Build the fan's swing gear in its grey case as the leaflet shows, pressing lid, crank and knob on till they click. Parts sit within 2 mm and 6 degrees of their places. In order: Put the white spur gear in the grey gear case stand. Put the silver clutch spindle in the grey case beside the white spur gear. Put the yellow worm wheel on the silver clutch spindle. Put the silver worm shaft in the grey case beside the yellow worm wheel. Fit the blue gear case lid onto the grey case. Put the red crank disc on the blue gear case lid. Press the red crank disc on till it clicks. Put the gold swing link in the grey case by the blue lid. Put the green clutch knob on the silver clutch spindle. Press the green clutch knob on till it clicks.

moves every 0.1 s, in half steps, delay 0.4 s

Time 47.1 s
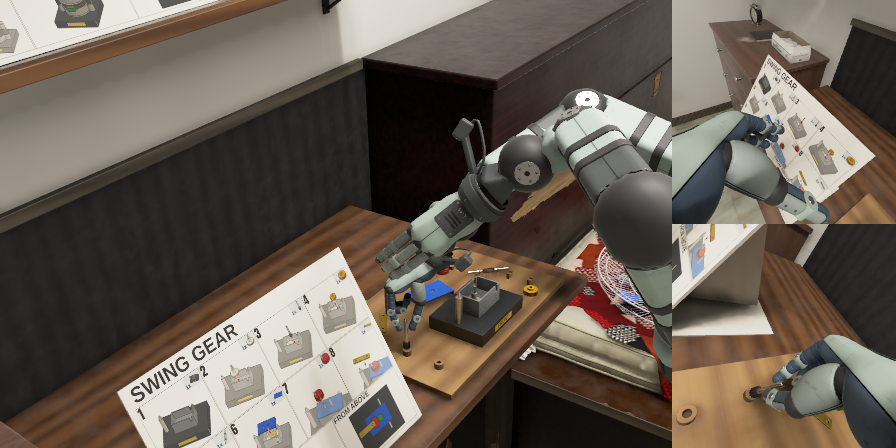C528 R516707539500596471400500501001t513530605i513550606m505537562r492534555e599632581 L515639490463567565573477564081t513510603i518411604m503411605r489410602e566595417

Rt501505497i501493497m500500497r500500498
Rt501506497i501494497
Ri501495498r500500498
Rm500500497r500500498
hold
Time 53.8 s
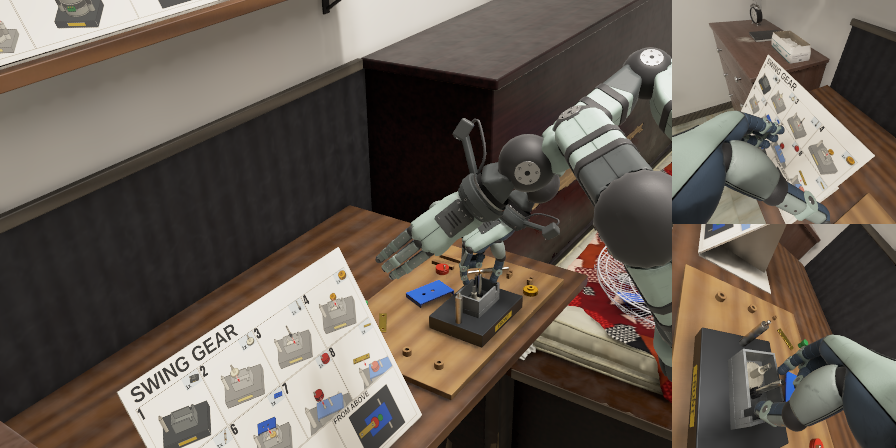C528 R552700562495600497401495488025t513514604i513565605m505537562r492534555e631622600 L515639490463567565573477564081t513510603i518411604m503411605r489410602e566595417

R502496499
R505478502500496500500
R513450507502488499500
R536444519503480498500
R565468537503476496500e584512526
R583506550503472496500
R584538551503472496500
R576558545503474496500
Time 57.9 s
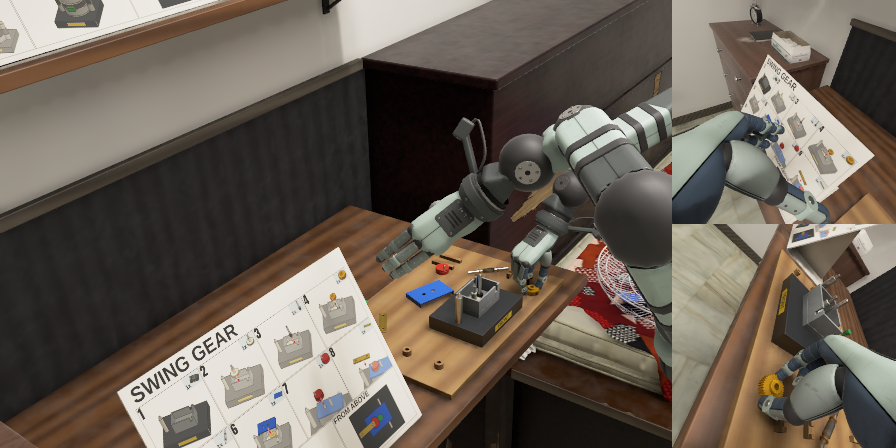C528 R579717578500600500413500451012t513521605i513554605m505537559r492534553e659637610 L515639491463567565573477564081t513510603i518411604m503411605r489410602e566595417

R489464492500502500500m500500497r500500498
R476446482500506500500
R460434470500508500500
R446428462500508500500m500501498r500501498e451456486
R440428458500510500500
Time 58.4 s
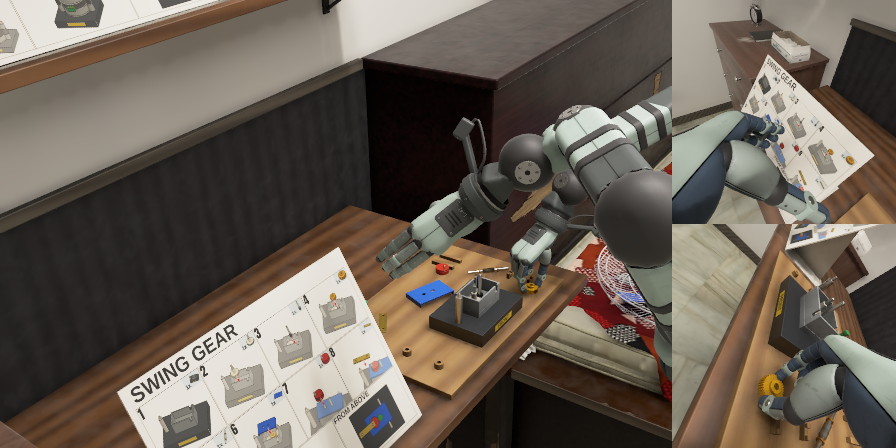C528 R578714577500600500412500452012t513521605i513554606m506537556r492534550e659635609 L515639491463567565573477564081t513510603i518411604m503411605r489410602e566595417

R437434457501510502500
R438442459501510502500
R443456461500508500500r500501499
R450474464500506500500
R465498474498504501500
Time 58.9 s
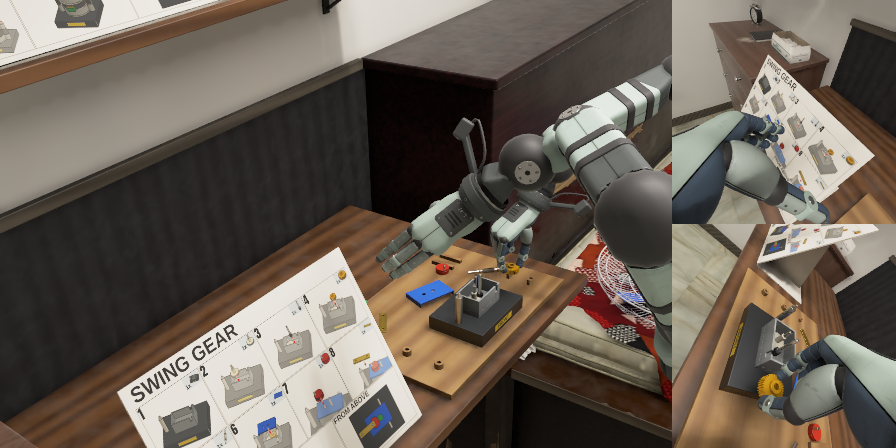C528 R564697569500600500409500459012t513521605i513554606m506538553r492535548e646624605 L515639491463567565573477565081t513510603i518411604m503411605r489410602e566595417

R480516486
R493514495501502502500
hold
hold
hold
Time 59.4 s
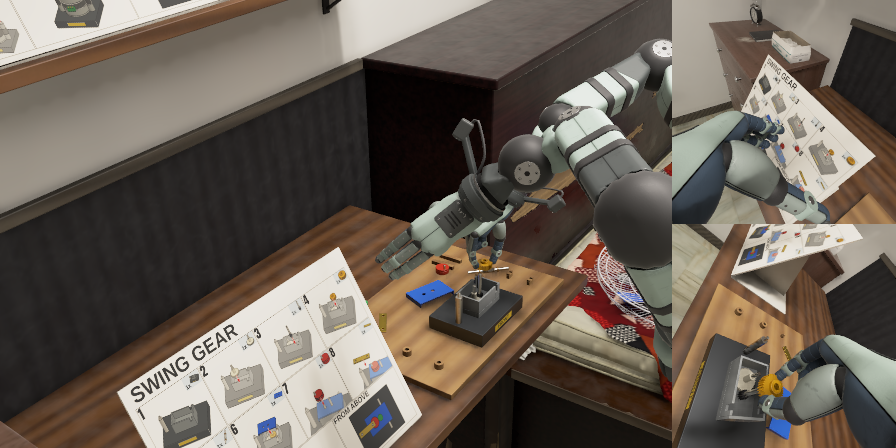C528 R552692561500600500407500464012t513521605i513554606m506538553r492536547e634618599 L515639490463567565573477564081t513510603i518411604m503411605r489410602e566595417

R503500501
R501502502
R499506503
R498508501
R500510500
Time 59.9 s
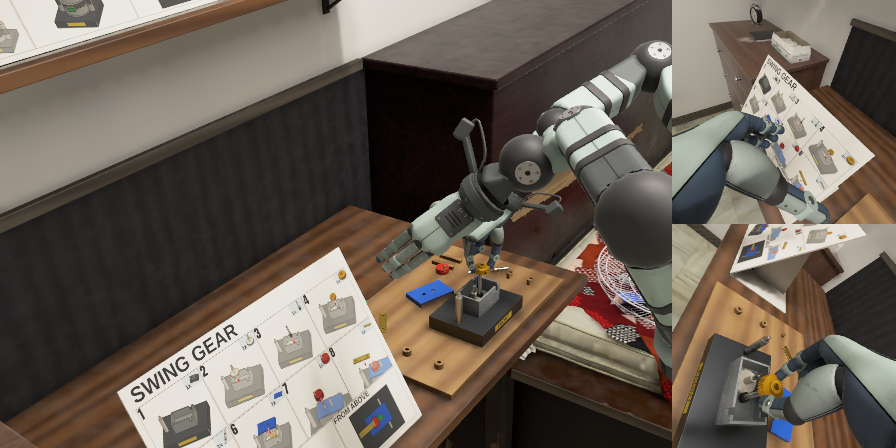C528 R552693561499600501407499465012t513521605i513554606m506538553r492536547e633618599 L515639490463567565573477564081t513510603i518411604m503411605r489410602e566595417

R500510500
R502510499
R502510499
R502512499
R502510499
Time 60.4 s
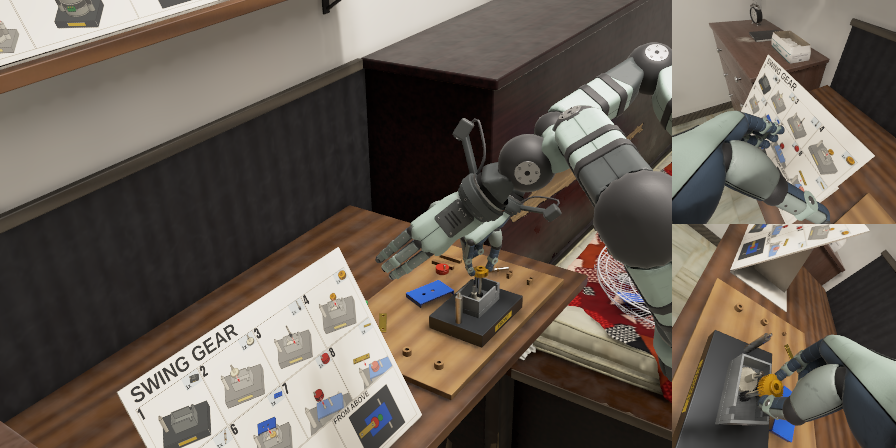C528 R552695562499600501406499465012t513521605i513554606m506538553r492536547e632620599 L515639490463567565573477564081t513510603i518411604m503411605r489410602e566595417

R502510499
R502510499
R502510499
R502510499
R502512499
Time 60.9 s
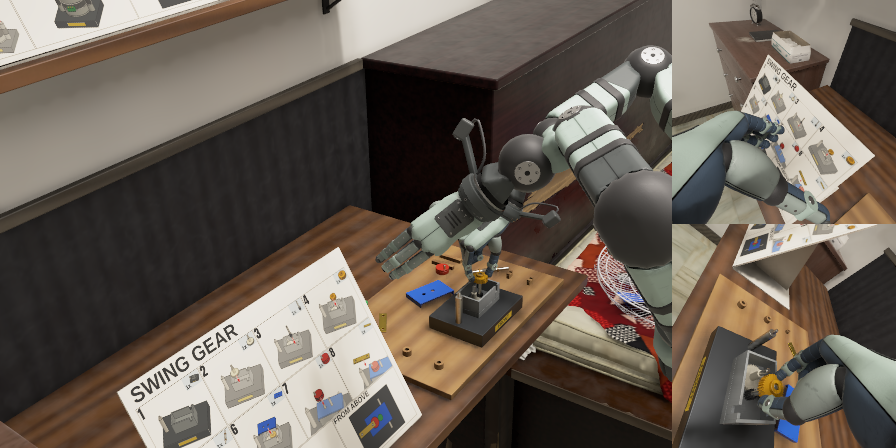C528 R551698562499600501407500465012t513521605i513554606m506538553r492536547e631621599 L515639490463567565573477564081t513510603i518411604m503411605r489410602e566595417

R502512499
R503510501
R503510501
R502510499
R502510499t500510498
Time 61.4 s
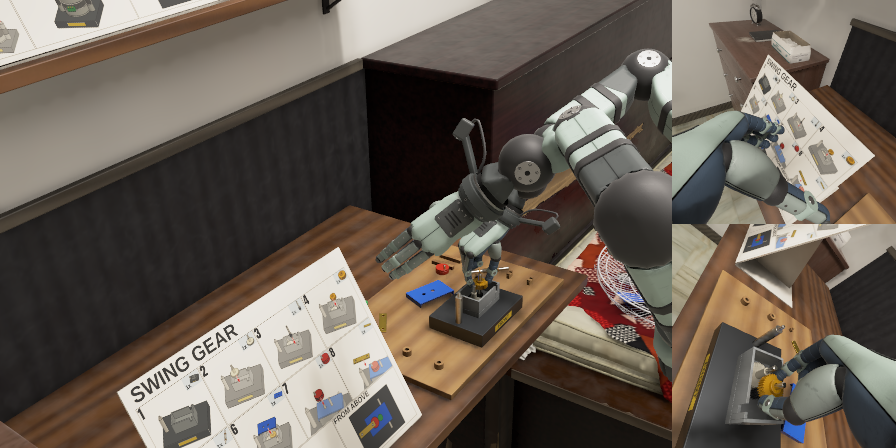C528 R551702561499600501407500464012t513521605i513554606m506538553r492536547e630622600 L515639490463567565573477564081t513510603i518411604m503411605r489410602e566595417

R502510499
hold
hold
hold
Rt500505499i500496499
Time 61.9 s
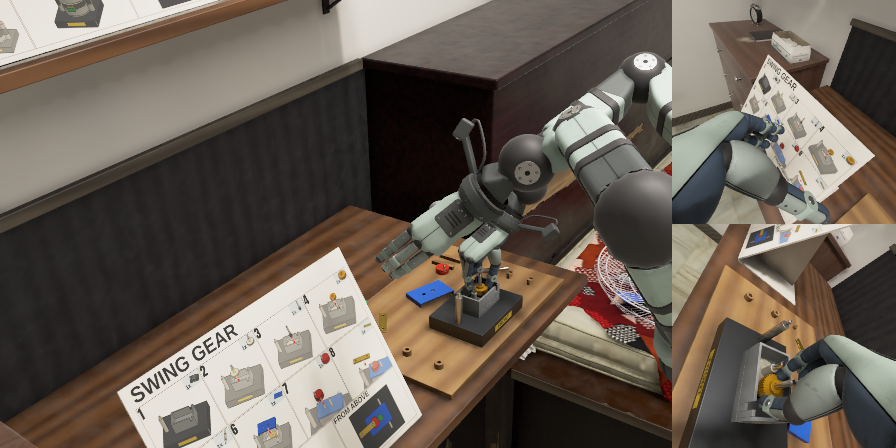C528 R552705562499600501407500464012t512521605i513555606m506538553r492536547e629624600 L515639490463567565573477564081t513510603i518411604m503411605r489410602e566595417

Rt501500500i500499500
Rt500499500i500501500
R502498499t500499500
Rt500499500i500501500
Rt500499500i500501500
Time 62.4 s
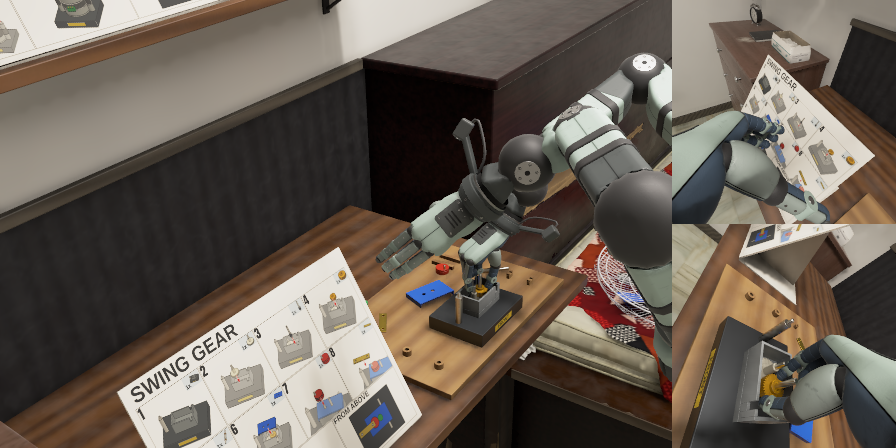C528 R552705562499600501407500464013t512521605i512555606m506538553r492536547e629624600 L515639490463567565573477564081t513510603i518411604m503411605r489410602e566595417

R502498499t500497500i500503500
hold
Rt500499500m500499504r500499503
Rt500501500m500500505r500498505
Rm500500505r500498507
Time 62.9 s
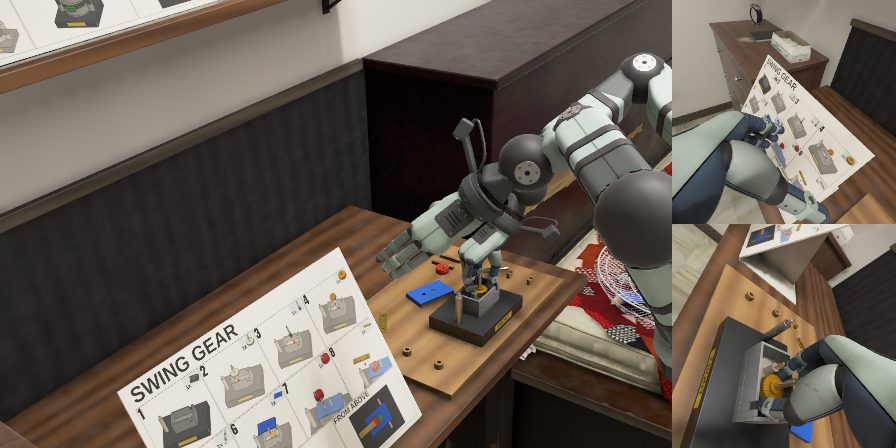C528 R552705562499600501407500465016t512519605i513557606m506538553r492536547e629624600 L515639490463567565573477564081t513510603i518411604m503411605r489410602e566595417

R502498499t500502500m500500505
R502488499m500499504r500500504
R502474499
R502464499m500500502e508488498
R503458498e510488497
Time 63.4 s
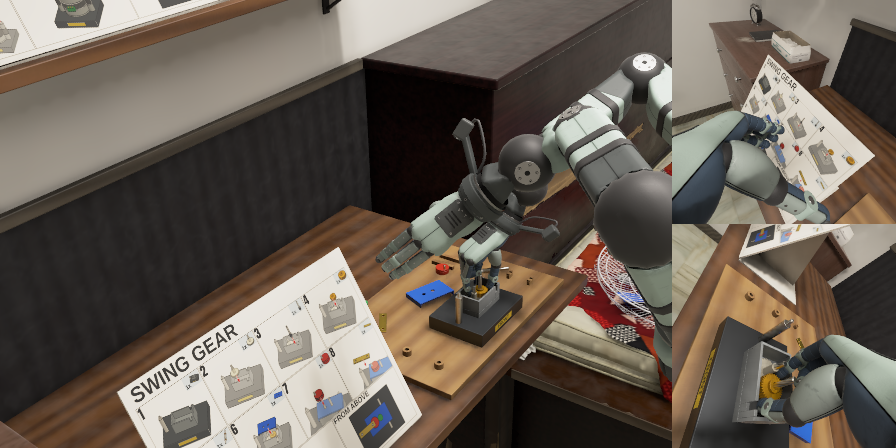C528 R552705562499600501407500465017t512519605i513560606m506537558r492534553e629624600 L515639490463567565573477564081t513510603i518411604m503411605r489410602e566595417

R502464499
R502482499499500498500
Rm500500501
hold
hold
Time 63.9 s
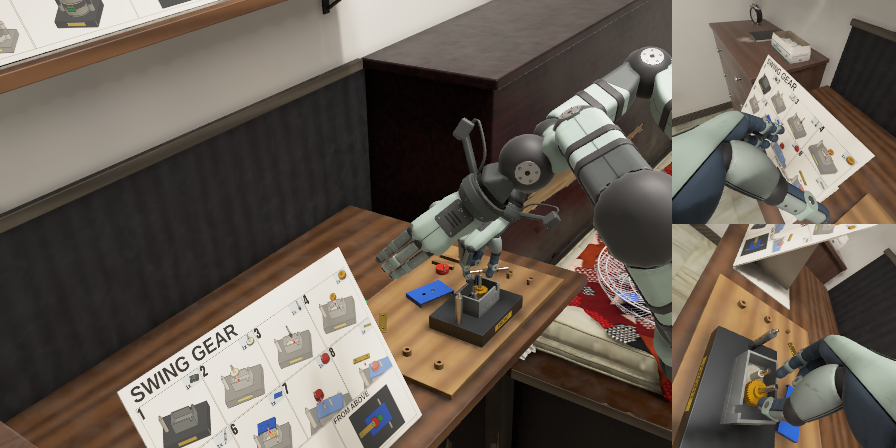C528 R552696561499600501406499465016t512520605i513560606m506537562r492534555e632621600 L515639490463567565573477564081t513510603i518411604m503411605r489410602e566595417

Rt500499500i500501500
Rt500493501i499508501
Rt500482501i500519501
Rt500475499i500525498
Rt501476498i501521497
hold
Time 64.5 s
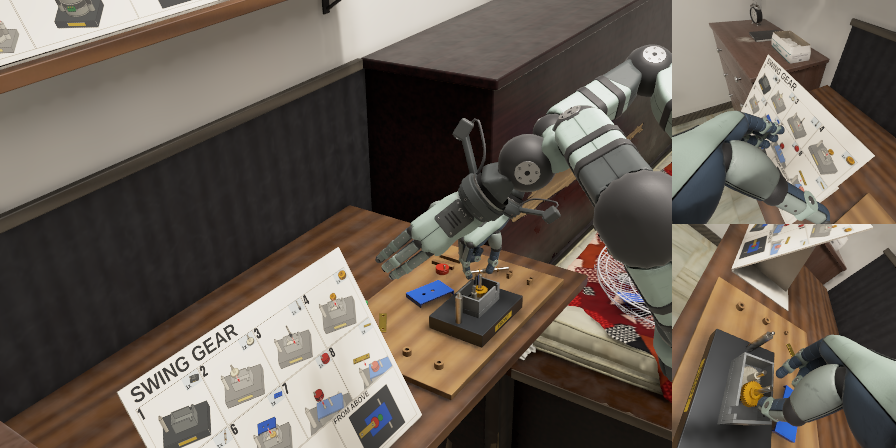C528 R552696561500600500407500464018t512518605i512561606m506537562r492534555e632620599 L515639490463567565573477564081t513510603i518411604m503411605r489410602e566595417

hold
Rt500498499
hold
R502498508501492502500t500507501i500497501
R504498523501480502500t500510498i500494501
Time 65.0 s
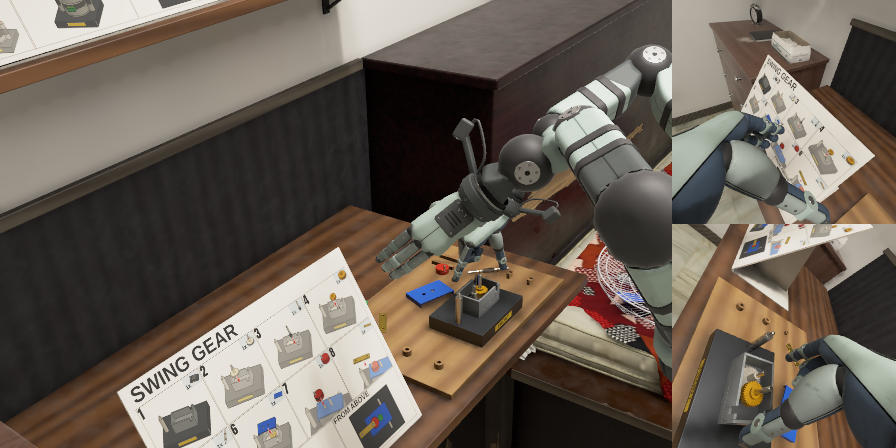C528 R552696561500600500407500464060t513490604i513589604m506537562r492534555e632620599 L515639490463567565573477564081t513510603i518411604m503411605r489410602e566595417

R504500539500466500500t500512493i500491498
R504504548500458500500t500512488i500490493
R504506553500452500500t500511488i500490489
R505508557502448499500t500511493i500490489
R505510557502446499500t500511497i500490493
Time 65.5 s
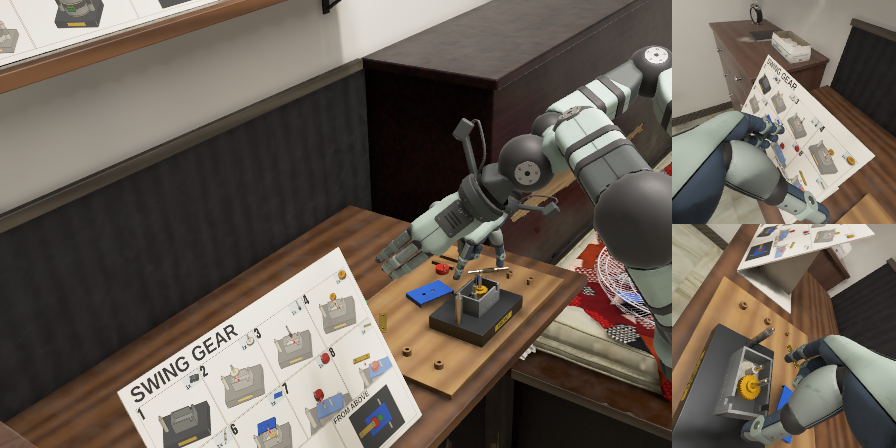C528 R552696566499600500412500452047t513500602i513582605m506537562r492534555e634622601 L515639490463567565573477564081t513510603i518411604m503411605r489410602e566595417

R505512557500446500500t501510499i501490497
R505516557500446500500t501510499i501490499
R504522555502446499500t501508500i501490500
R503526551502446499500i501495500
R504532548502446499500i501495500
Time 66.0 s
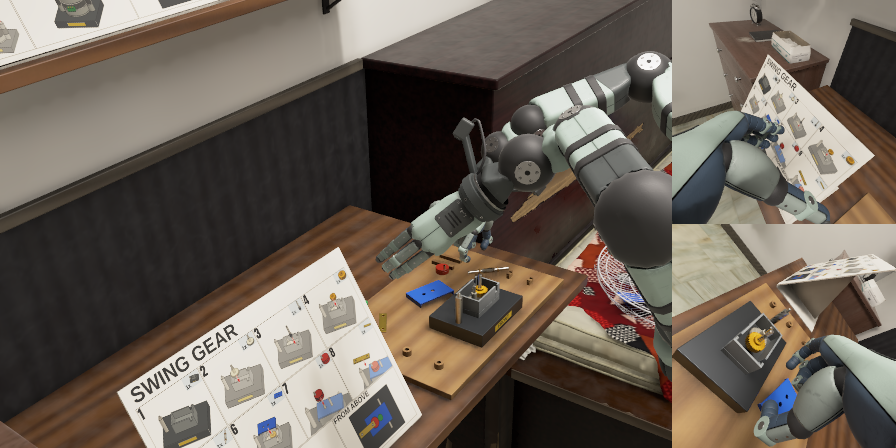C528 R553699581500600500443500418022t514516591i513565592m506537562r492534555e630624601 L515639490463567565573477564081t513510603i518411604m503411605r489410602e566595417

R504534539500448500500t500496500i501497499
R505538529500452500500t499500498i501491497m500500498r500500499
R505540520502460499500t500498500i500499500m499500500r500500501
R502540512502470499500t500503500
R502530503500482500500t500504499i500498500m499500500r500500499
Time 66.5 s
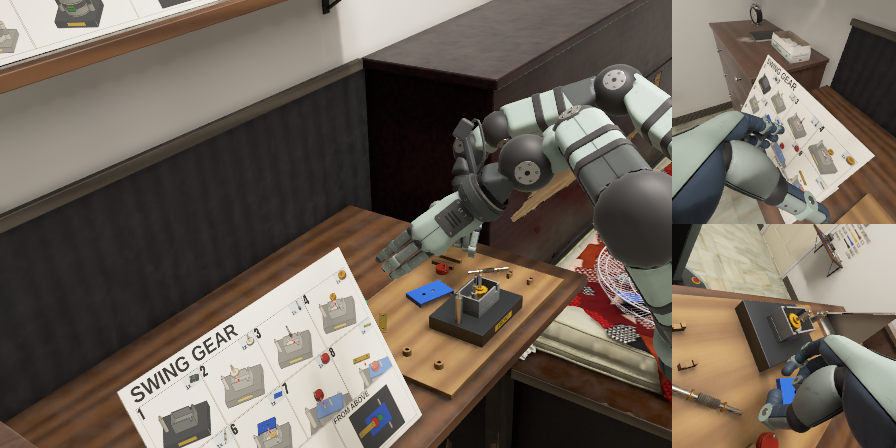C528 R553706594500600500487500401010t514524591i515555592m506537562r492534555e615629595 L515639490463567565573477564081t513510603i518411604m503411605r489410602e566595417

R503514501500492500500t500501500i499501500m500500501r500500499
Rt500501500r500500499
Ri500502501r500500501
Ri500501500
R502506499
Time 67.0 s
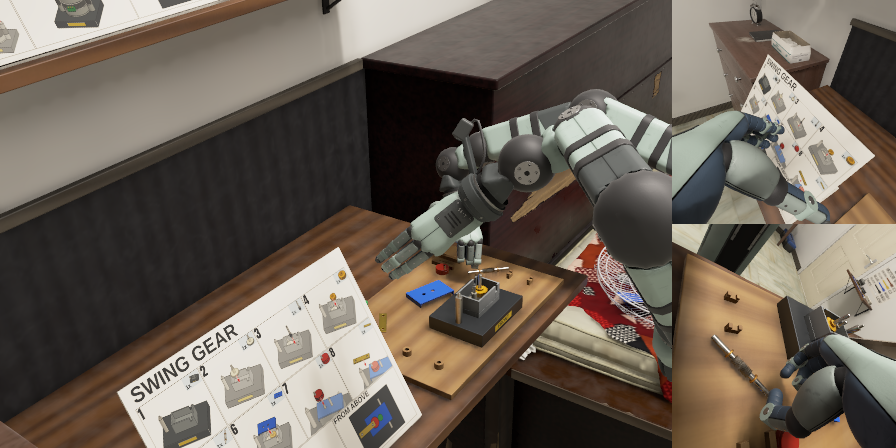C528 R553715597500600500511500401006t514525590i515552591m505537562r492534555e606637591 L515639490463567565573477564081t513510603i518411604m503411605r489410602e566595417

R502522499
R504532500
R504528500
R503516501501502502500
R502506499
hold
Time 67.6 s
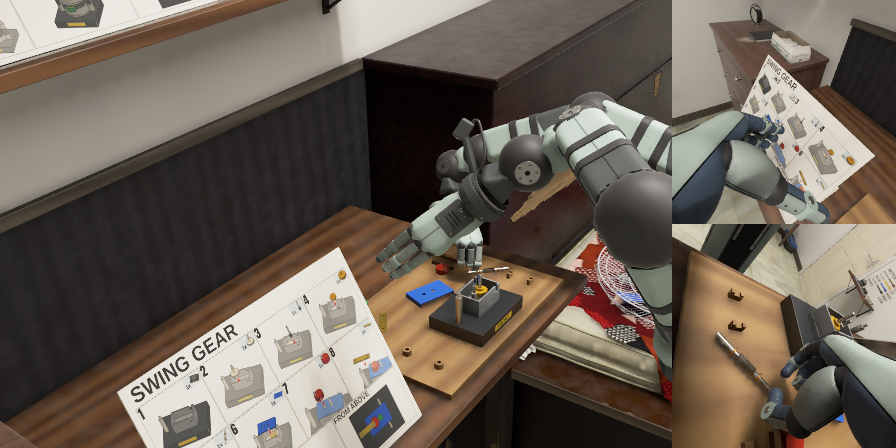C528 R553718598500600500511500401008t514525590i515554591m505537563r492534556e605639591 L515639490463567565573477564081t513510603i518411604m503411605r489410602e566595417

hold
hold
hold
hold
R502500499
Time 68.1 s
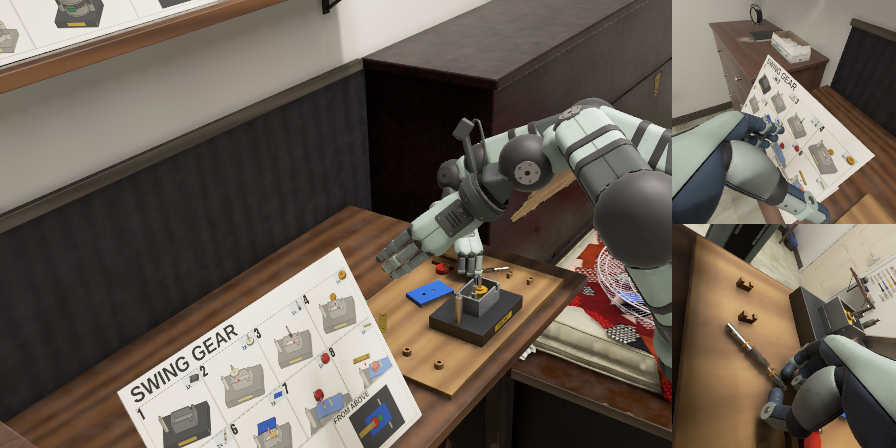C528 R554721598500600500510500401008t514525590i515554591m505537563r492534556e606640591 L515639490463567565573477564081t513510603i518411604m503411605r489410602e566595417

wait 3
Rt500503500i500497500
Rt500505500i500496500
Rt500504500i500496500
Ri500496500
Rt500502500i500496500
Ri500496500
Rt500503500i500496500
Rt500503500i500495500
Rt501502499i501498499m500500499
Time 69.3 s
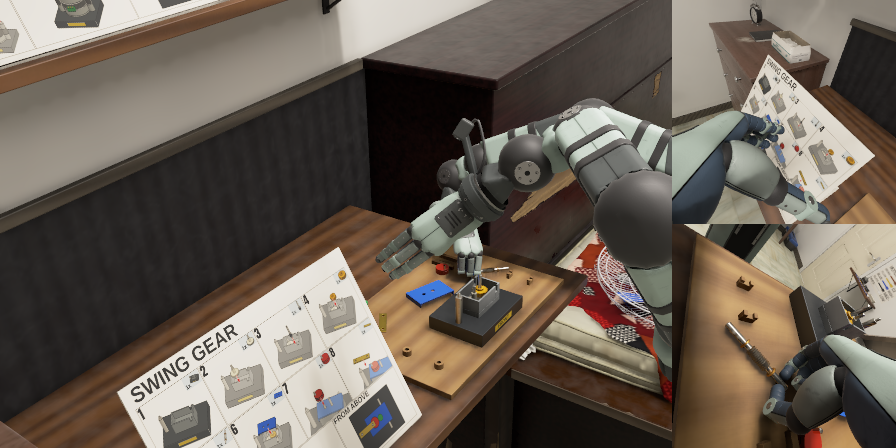C528 R553721598500600500510500401000t514530591i515549591m505537563r492534556e605641591 L515639490463567565573477564081t513510603i518411604m503411605r489410602e566595417

Rt502508495i502493495m500500498r500500498
Rt502513491i503488491m500500497
Rt502514491i502487491r500500497
Rt502514492i502487492m500500497
Rm500500497r500500498
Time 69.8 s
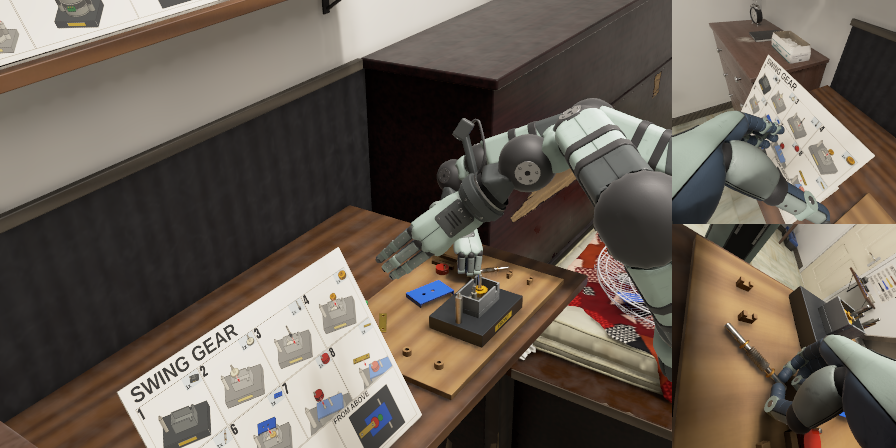C528 R553721598500600500510500401000t515532590i516546591m505537562r492534555e605640591 L515639490463567565573477564081t513510603i518411604m503411605r489410602e566595417

Rr500500498
Rm500500497r500500498
hold
R502496499t503513493m500500497r500500498
R502488499
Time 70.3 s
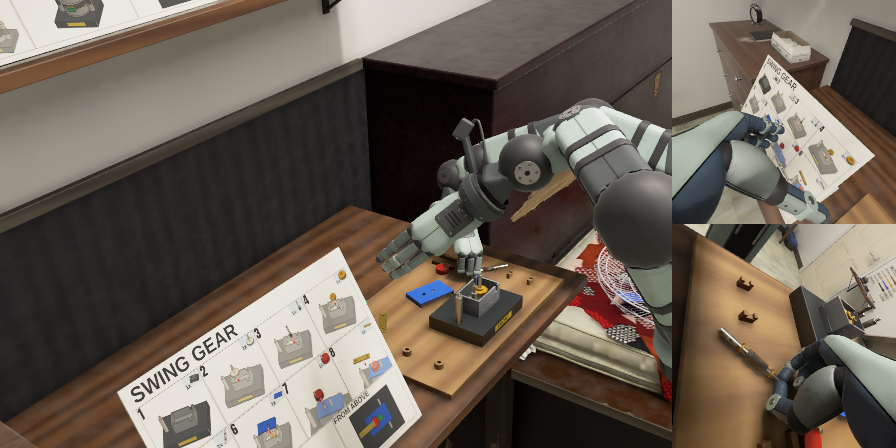C528 R554721598500600500510500401000t514533589i516545591m505537557r492534551e605640591 L515639490463567565573477564081t513510603i518411604m503411605r489410602e566595417

R502478495500504500500
R501470490499512498500i503487491m500501498r500501498
R498462480499524498500
R496456468501536497500
R493452456500542496500
R491454448498544497500r500501499
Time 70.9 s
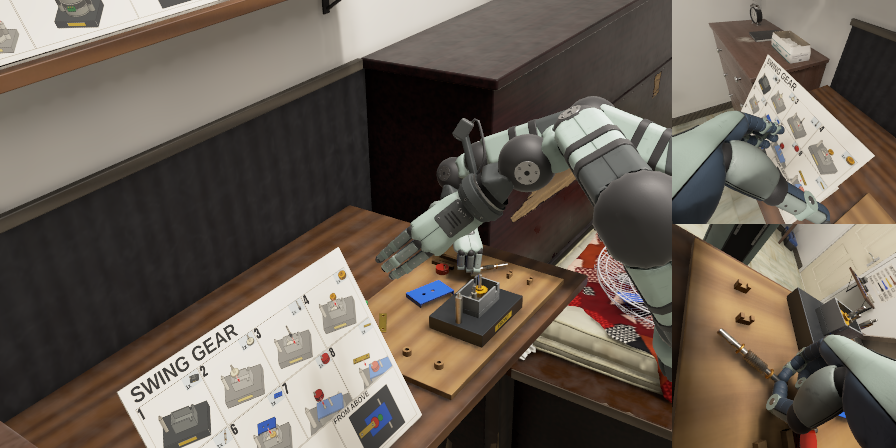C528 R553718597500600500508500400000t514533589i516545591m505537554r492534549e607638592 L515639490463567565573477564081t513510603i518411604m503411605r489410602e566595417

R489458444498546497500
R489462444498546497500
R490466441498544497500
R490472441498544497500
R491484448496536497500
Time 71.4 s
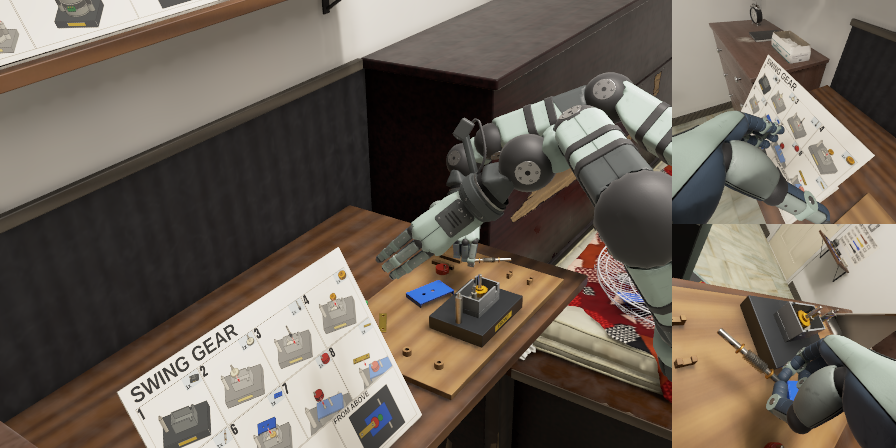C528 R551707587503600499474500403000t514533589i516545591m505538553r492535547e617628596 L515639490463567565573477564081t513510603i518411604m503411605r489410602e566595417

R494500460496526497500
R498510476499516498500e499516507
Re498512505
R501500497
hold
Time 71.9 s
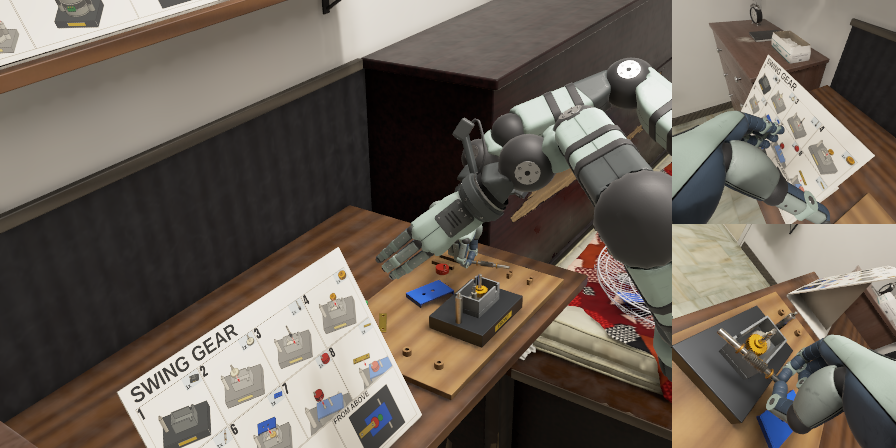C528 R548701573506600496441500419000t514533589i516545591m505538553r492536547e623625598 L515639490463567565573477564081t513510603i518411604m503411605r489410602e566595417

hold
hold
hold
R502502499501506502500
R503504498503512505500
R503504498503514505500
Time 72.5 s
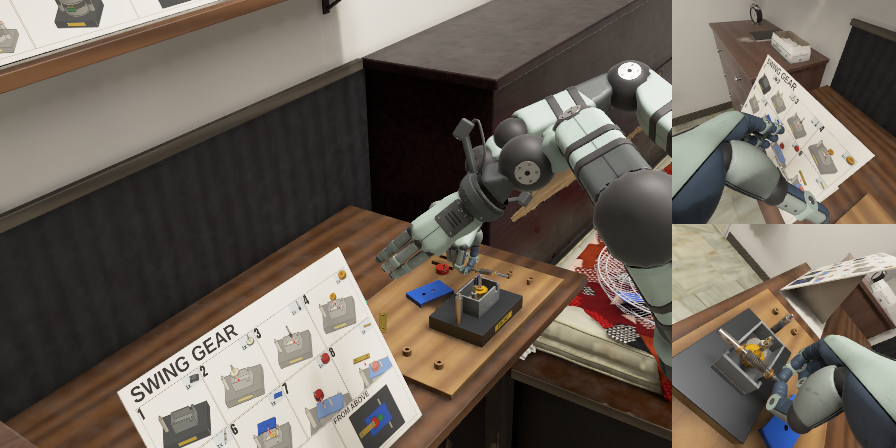C528 R548702571506600496438500422000t514533589i516545591m505538553r492536547e623627599 L515639490463567565573477564081t513510603i518411604m503411605r489410602e566595417

R501504497503512505500
R501506497502508503500
R502508499501506502500
R502510499
R502510499
R502510499
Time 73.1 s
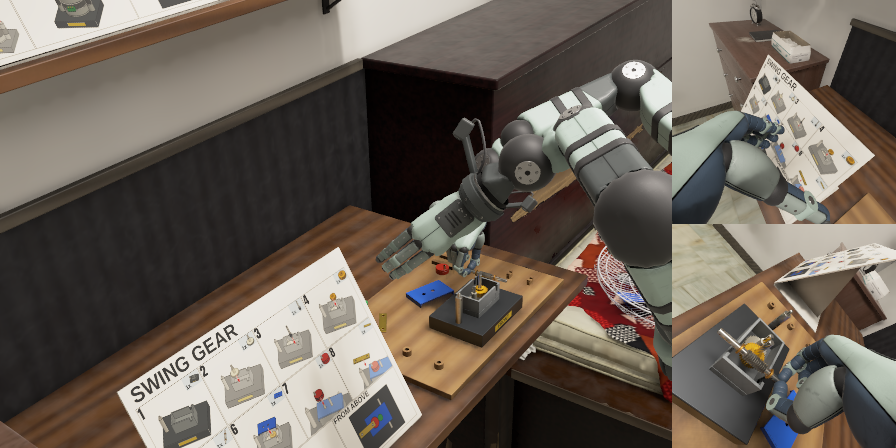C528 R548704571502600498431500428000t514533589i516545591m505538553r492536547e626627600 L515639490463567565573477564081t513510603i518411604m503411605r489410602e566595417

R502508499
R502508499
R502510499
R502510499
R502508499
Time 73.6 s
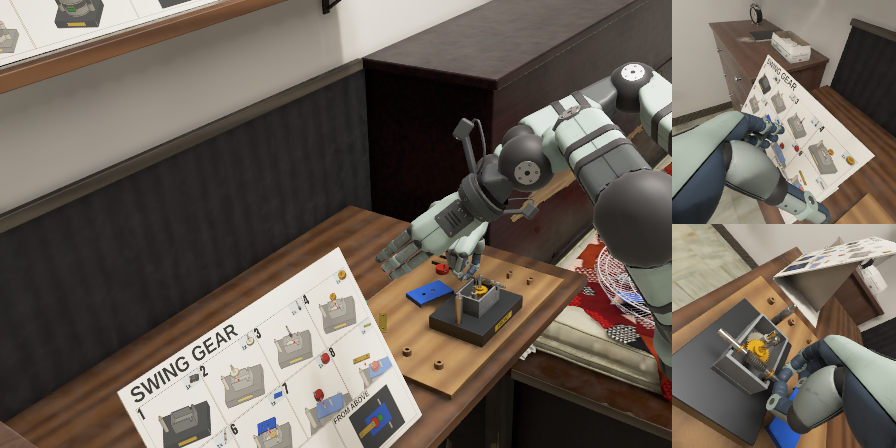C528 R548706571502600498429500429000t514533589i516545591m505538553r492536547e626628601 L515639490463567565573477564081t513510603i518411604m503411605r489410602e566595417

R502504499
hold
hold
Rt503511494i503489492
Rt503508499i501492498m500500501
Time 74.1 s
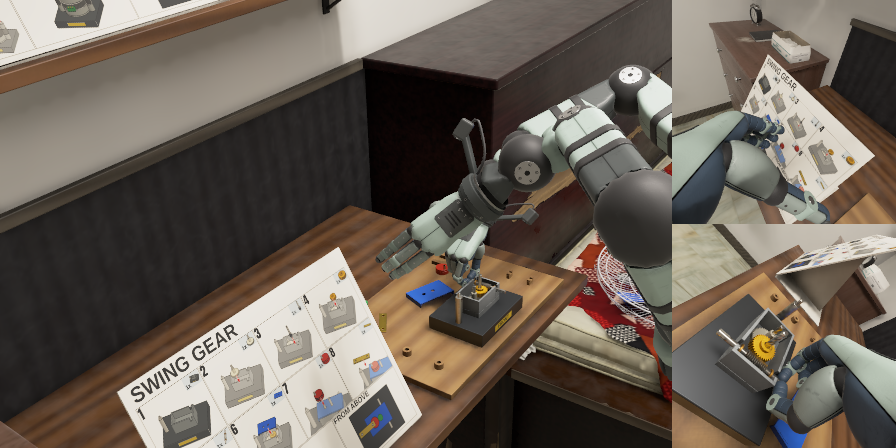C528 R548709571502600498429500429000t514533589i516545591m505538553r492536547e625630601 L515639490463567565573477564081t513510603i518411604m503411605r489410602e566595417

Rt502495511i498507512m500500503r500500501
Rt500474516i496530515m500499503r500499504
Rt497462512i497542509m500499505
Rt499463504i498535501m500499507r500499505
Rt499478499i501518498r500499505
Rt500489498i501506499m500500504
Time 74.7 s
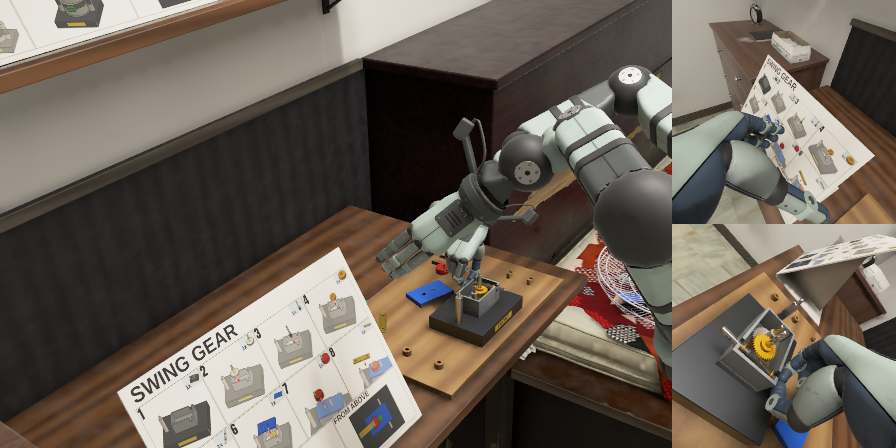C528 R548709571502600498429500429000t515531596i514548599m505537554r492536547e625630601 L515639490463567565573477564081t513510603i518411604m503411605r489410602e566595417

Rr500499503
R500498500503502501500
R490492506509506508500r500500501
R478488510518512515500
R466490517524516523500
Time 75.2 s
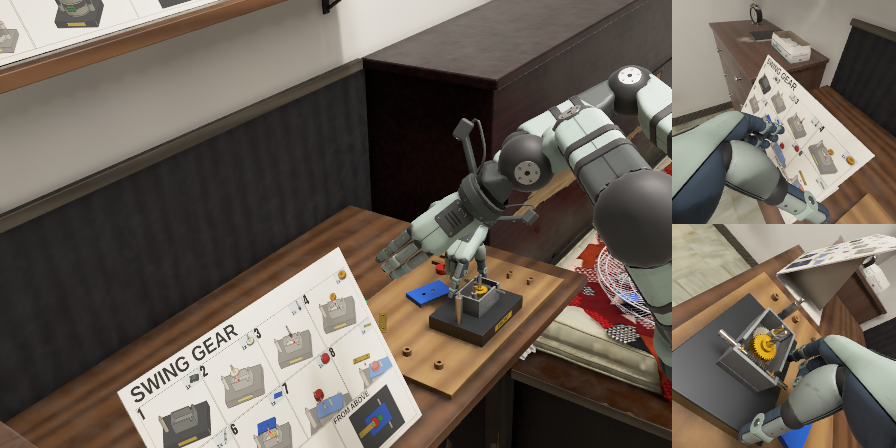C528 R548709571502600498429500429059t513491604i513589604m505536562r492534554e625630601 L515639490463567565573477564081t513510603i518411604m503411605r489410602e566595417

R459496521528518525500
R455504523530520524500
R457508522531520522500
R463514516527516519500
R473518513520512514500
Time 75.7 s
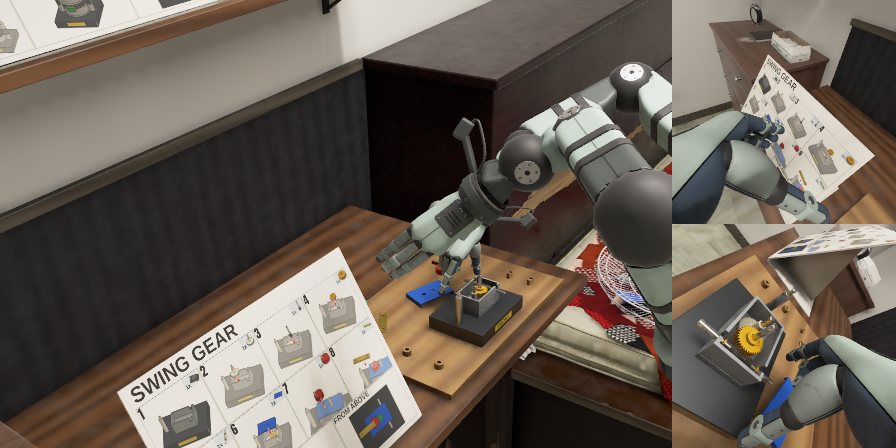C528 R542707574490599512423500436060t513490603i513589604m505536562r492534556e624627600 L515639490463567565573477564081t513510603i518411604m503411605r489410602e566595417

R486512508511508508500
hold
R502500499501500502500
hold
hold
